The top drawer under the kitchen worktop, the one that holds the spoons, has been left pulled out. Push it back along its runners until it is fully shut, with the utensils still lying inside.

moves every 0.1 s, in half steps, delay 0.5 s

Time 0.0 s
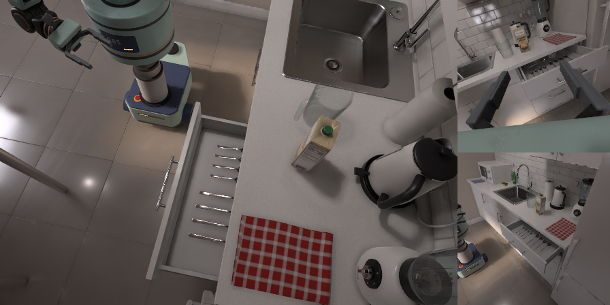C567 R415661391587507452451508413080e377566443

hold
R505504496501498504500
R511510485505496509500
R524524469507494518500
R535538452510490528500
R545552436512488537500
R552560428515486540500
R555568423515486542500
R557574418516484544500
R559578414514484545500
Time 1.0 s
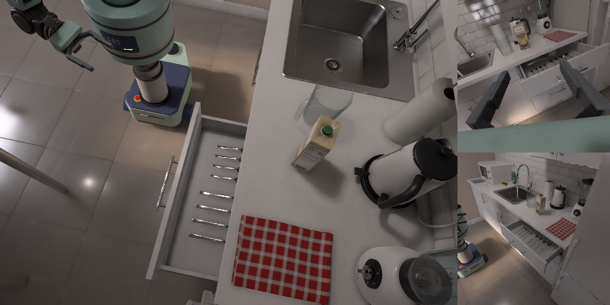C567 R417662389588511453452508412080e379566443

R562584412512484545500
R563588410510484544500
R563590410509484542500
R562592409508484538500
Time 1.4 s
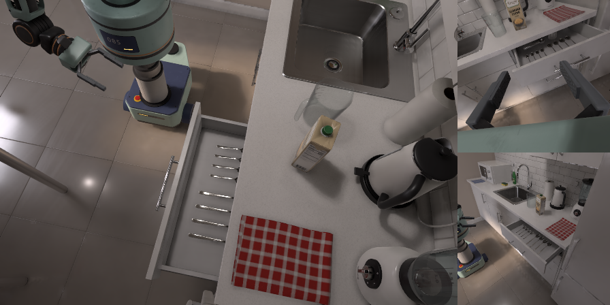C567 R426673376586536463459505409080e389567437

R560592410507486536500
R559594412506486532500
R559594412505488527500
R557590416502488522500
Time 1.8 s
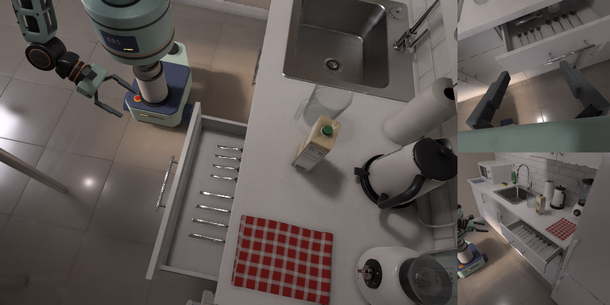C567 R434685363578556473466502406080e396572430

R550584422503490516500e565598443
R541568437502492512500
R530550454
R518530472
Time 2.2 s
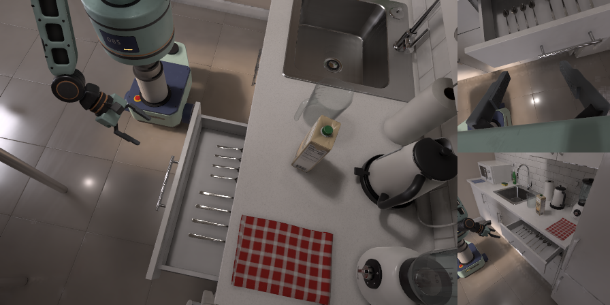C567 R444700348567572483475501403080e407583418

hold
hold
hold
hold
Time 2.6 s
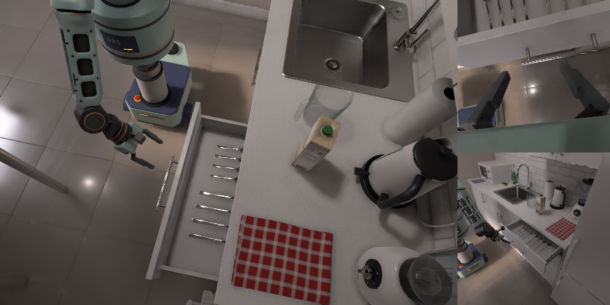C567 R453714335560579489481500402080e418599408

hold
R501500502
R508508501
R519518497500500497500
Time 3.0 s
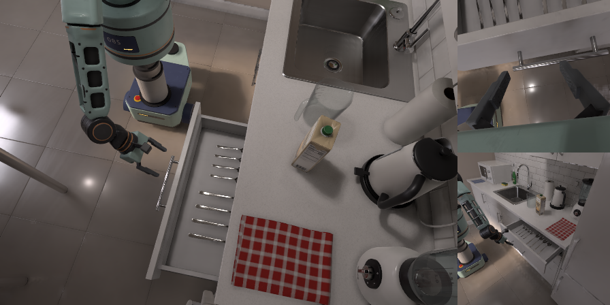C567 R456718331559580489481500402080e420604406

R530528496498500494500
R539532494498500491500
R546528496497500490500
R552522493498498488500
R555512491498500488500
R559506490497500487500
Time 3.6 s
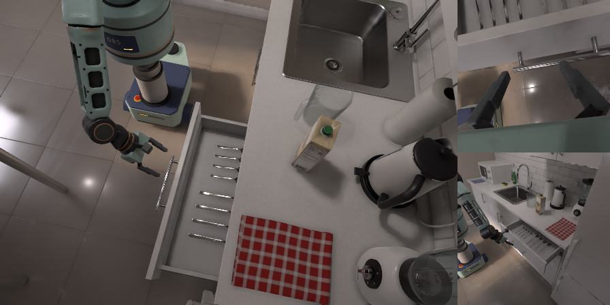C567 R457719331559580489481500402080e420605405

R568500488497500484500
R581500487497500481500
R606500484496500477500
R624500480494500474500
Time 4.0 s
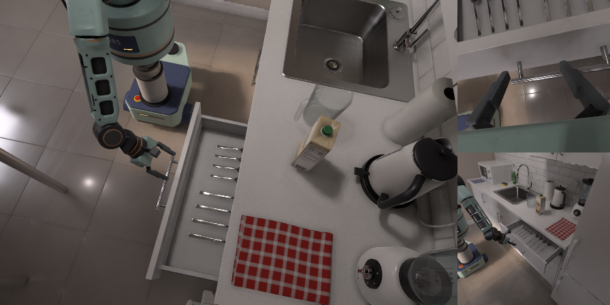C567 R465724330564576488482500402080e421611403

R634500479495500473500
R640500477495500473500e541574489
R640500477496498477500
R634500479496498483500
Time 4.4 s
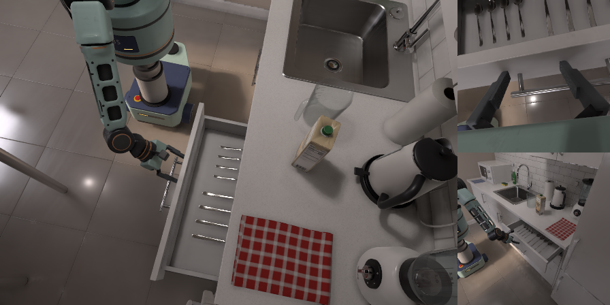C567 R473725328569571487482500402079e421615401

R618500482498500488500
R602498485
R583498488
R569498489
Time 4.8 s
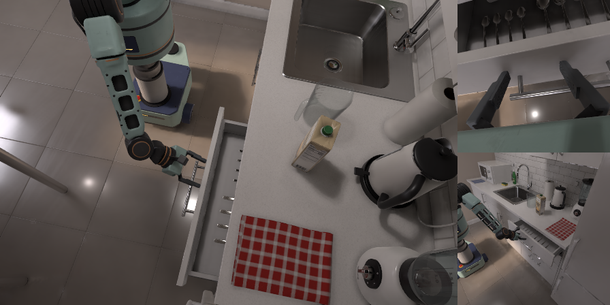C567 R493725325578560485481500402079e425624399

R556498492
R547498494
R540498495
R536498496
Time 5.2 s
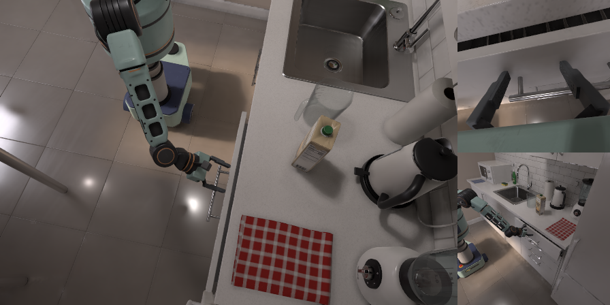C567 R514725321583553484481500402079e436637400

R530498496
R520500496
R512500498
hold
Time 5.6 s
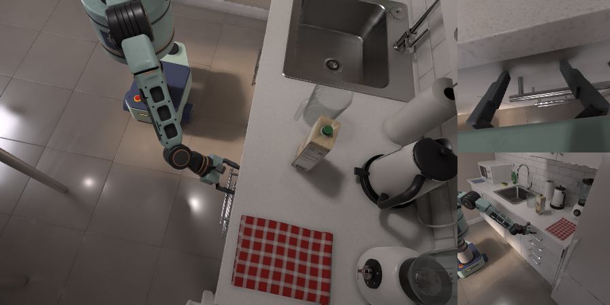C567 R523725319583553485481500402080e440641401

hold
hold
hold
hold
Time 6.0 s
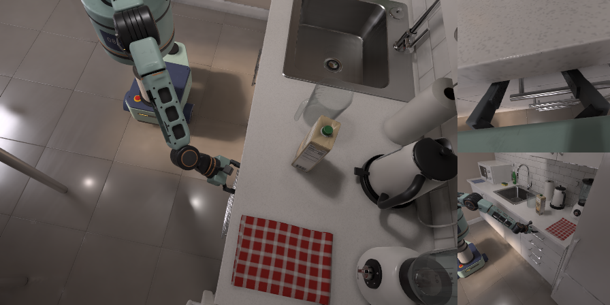C567 R528725318583553485482500402079e443646402

hold
R493496504
R475490508
R445478512500500503500
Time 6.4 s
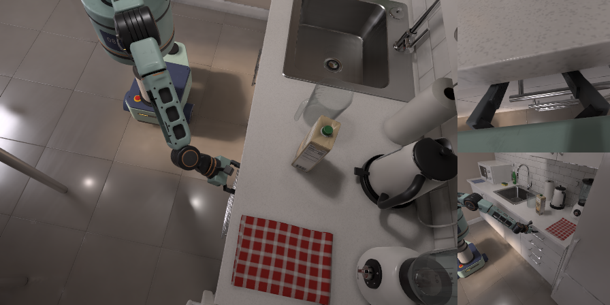C567 R528725318583553484481500402079e443646402

R418468514501500510500
R406460516502498522500
R405456520506498532500e497390518
R403452518506498539500
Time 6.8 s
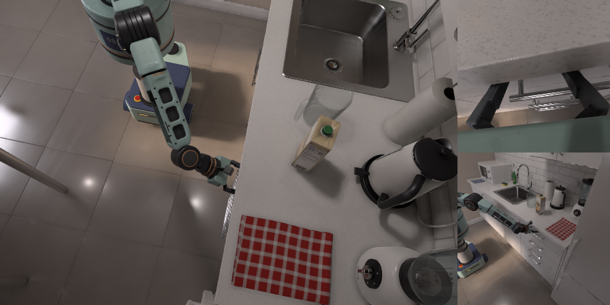C567 R528725318583553485482500402080e443644402

R403448518508500540500
R405448517507500536500
R410450518506500529500
R427458512504500520500
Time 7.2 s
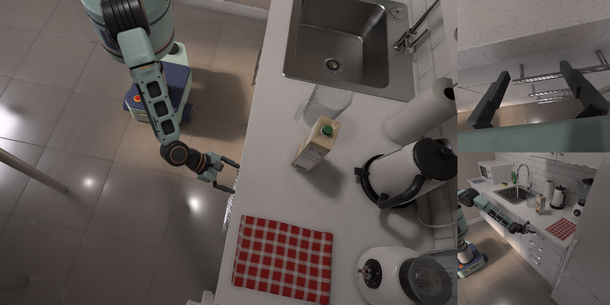C567 R517721320581557485481500402080e438633401

R448468510
R471482506
hold
hold
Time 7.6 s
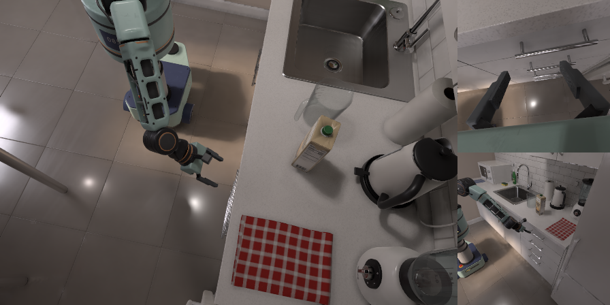C567 R502713323567573487482500402080e439616406

hold
hold
hold
hold
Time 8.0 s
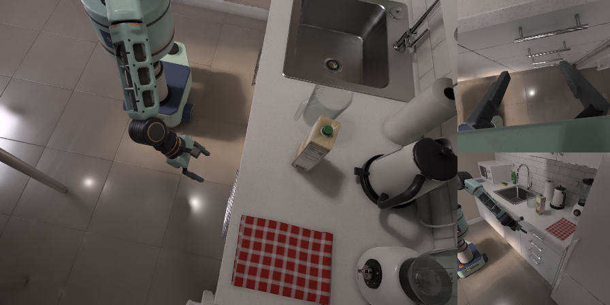C567 R492708325561579489482500402080e438608409

hold
hold
hold
hold
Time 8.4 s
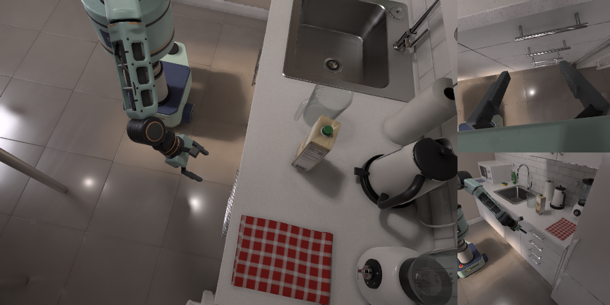C567 R491707325561579489482500402080e438607409

hold
hold
hold
hold
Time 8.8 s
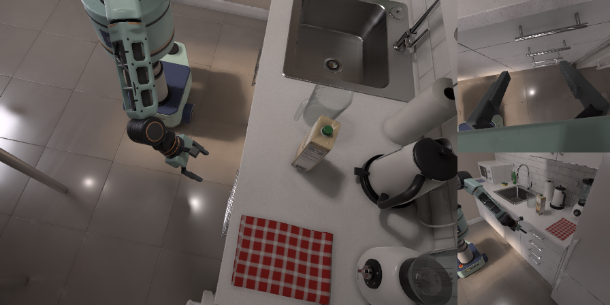C567 R491707325561579489482500402080e438607409

done
